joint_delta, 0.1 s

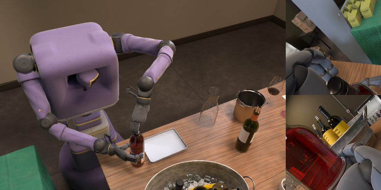R joints 50 1 -71 54 60 16 71, 590 136 866, 11 99 -1, 99 -11 1, 63, tips 17 2 105, 26 81 106, 7 81 106. L joints 112 37 -101 91 91 -53 18, 592 132 1049, -1 0 -100, -78 62 1, 45, tips 17 -10 105, 26 -70 106, 7 -70 106. Torso joints 317. Camera 1294 -176 1948, -66 32 -68, 43 90 0

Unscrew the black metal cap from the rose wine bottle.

R498501505505501497494485t502540493i500471495m500483499 L497498503478555505404501t499501500i500499500m500500500 T499
